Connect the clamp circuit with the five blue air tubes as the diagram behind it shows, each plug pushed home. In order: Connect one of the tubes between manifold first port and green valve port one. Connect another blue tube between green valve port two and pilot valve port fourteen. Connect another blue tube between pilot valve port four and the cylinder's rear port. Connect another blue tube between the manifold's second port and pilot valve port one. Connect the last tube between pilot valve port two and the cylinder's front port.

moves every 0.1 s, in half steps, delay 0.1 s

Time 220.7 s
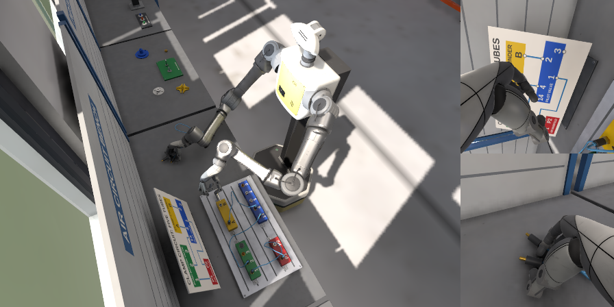C557 R414849465480584449407500537014t516529622i518572624m507547580r489544571e505806550 L482790381520571432596500529014t516471622i518428623m507453581r489456571e573770386

Rt500504500i500495500
Rt501505500
Rt501505500i501495500
Rt501504500i501495500
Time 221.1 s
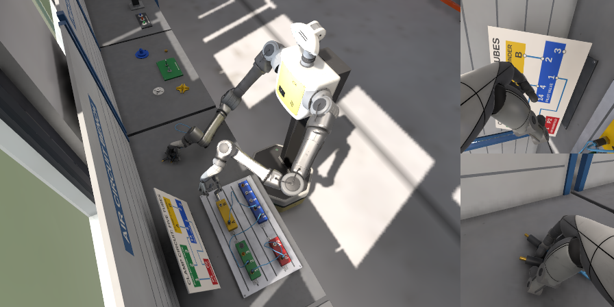C557 R414849465480584449407500537007t517534622i518567624m507547580r489544571e505806550 L482790381520571432596500529014t516471622i518428623m507453581r489456571e573770386

Rt501504500i501495500
Rt501504500i500495500
Rt501509497i501491496m500500499r500500499
Rt502520492i503481489m500500497r500500497
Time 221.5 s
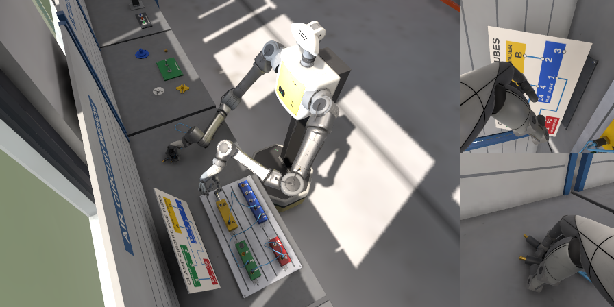C557 R414849465480584449407500537002t517537622i519564624m507547580r489544571e505806550 L482790381520571432596500529014t516471622i518428623m507453581r489456571e573770386

Rt503529486i506473482m500500496
Rt503527487r500500497
R501496504t503526488m500500497r500500497 L500498506500502500500
R501484504t503526488m500500497r500500497 L498500511500510500500
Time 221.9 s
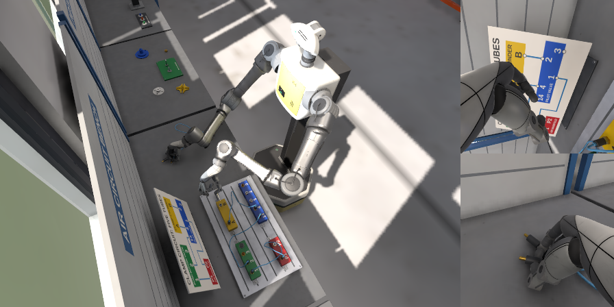C557 R415849465480584449407500536000t518539621i519563623m507547576r489544568e505806550 L482790381520571432596500529014t516471622i518428623m507453581r489456571e573770386

R503462503500498500500t503525489i505476485m500500497r500500497 L494504524500522500500
R503436501500492500500t502520492i504480489m500500497r500501497 L490508536500536500500
R503412501500488500500t501514495i503485493m500500497r500501497e471482520 L485512549500550500500
R501394502498484501500t501512496i502488494m500500497r500501497e462474523 L480514559500560500500
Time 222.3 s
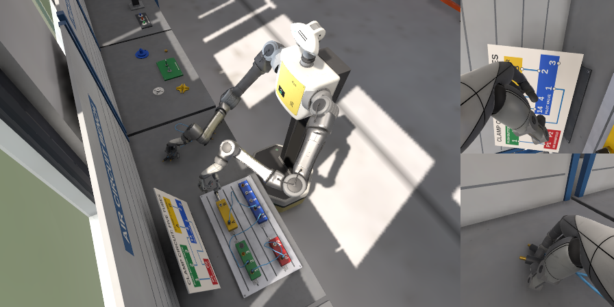C557 R415838465482584448405500532001t518538621i519563624m507547571r489545563e502805553 L478792387504571429600499505014t516471622i518428623m507453581r489456571e578771384

R502386499500478500500t501513496i502486493m500500497r500501497e459468522 L478518564501566502500
R501382497500476500500t502516494i503483491m500501498r500501498e456460519 L478518564501570502500
R503382497500474500500t502520492i504481489m500501498r500502499 L477518562501572502500
R505382496500474500500t502522490i501478487 L476518561502572499500
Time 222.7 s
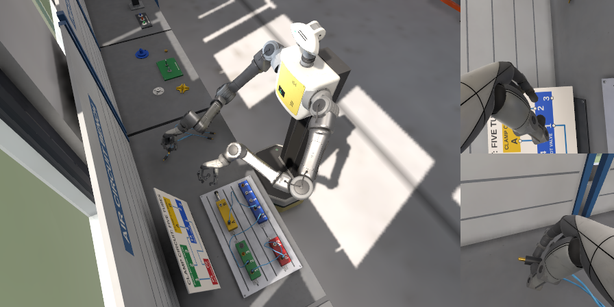C557 R415814464490584446401499517000t518539622i525562624m507548568r489546560e494798558 L472796400470570435591499458014t516471622i518428623m507453581r489456571e585769380

R507384495500474500500t503525489i499477485 L474518561502570499500
R506382493500474500500t504527487i504474483e452442503 L474518561503570501500
R508384493499474498500t504527487e453436501 L474520561503572501500
R511384489499474498500t504527487i506475483e455434496 L475518557503568501500
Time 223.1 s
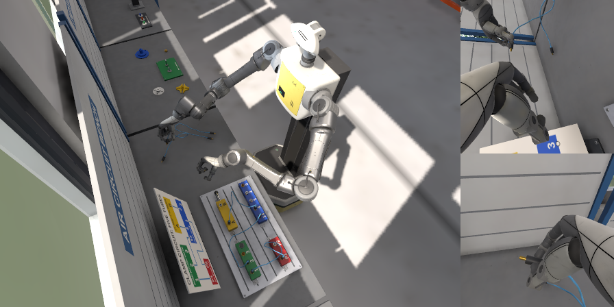C557 R417791462500584445400500499000t518539622i519562623m507548567r489547560e485787560 L466800414444571457560499420014t516471622i518428623m507453581r489456571e586762377

R512382487500474500500t504527487e460432490 L476514550502560499500
R514384486500476500500t503525488i505476484e462430485 L481510540502548499500
R516384485500476500500t503523490i505478487 L486504525502532499500
R519386482500474500500t502517493i503483491m500501499r500500499 L495500515502518499500
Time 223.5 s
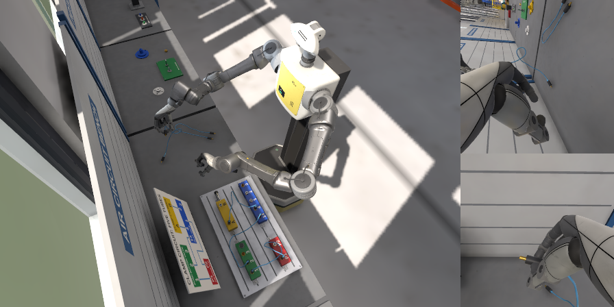C557 R420767459510584446402500481001t518539621i519562623m507548567r489547560e477773558 L461803423432571479529500404014t516471622i518428623m507453581r489456571e579747375

R522386479500474500500t502515494i503485492
R524388474500474500500t501512496i500488494 L501498504500502500500
R527388470500476500500t501512496m500500501
R530392467497476499500r500500501 L501500504
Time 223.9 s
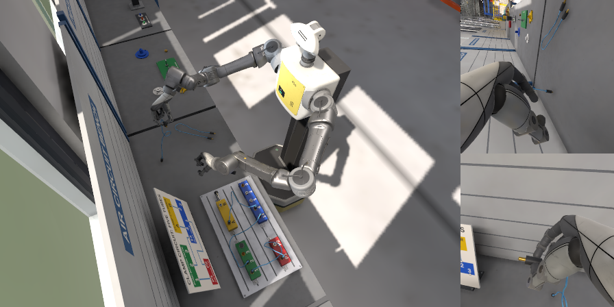C557 R425745453520584449407500463002t518538622i519563624m507549567r489547559e472757551 L460803423432571481526500403014t516471622i518428623m507453581r489456571e578744375

R533396464497474499500t502513495
R538400460500474500500
R542404454501476502500
R546414452500478500500
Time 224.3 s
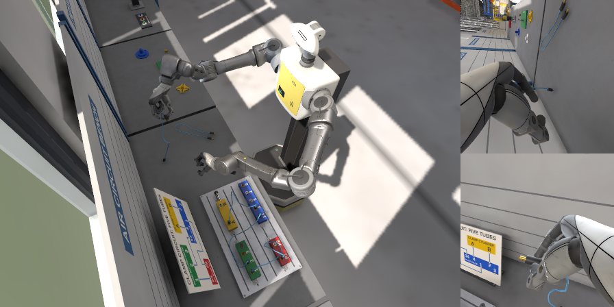C557 R432724444529584454415500447002t518538622i519563624m507549567r489547560e471740542 L460803423432571481526500403014t516471622i518428623m507453581r489456571e578744375

R546428452498478501500 L503498503
R538446460498482501500
R528466472498488501500
R517480487
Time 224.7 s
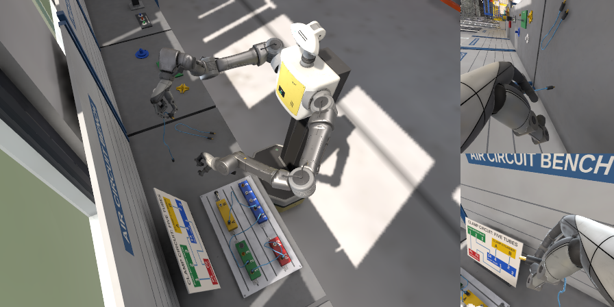C557 R440713436534584457422500437002t518538622i519563624m507549567r489547560e473731534 L461803423432571481526500403014t516471622i518428623m507453581r489456571e578744375

R507492497500498500500
R503496503
hold
hold
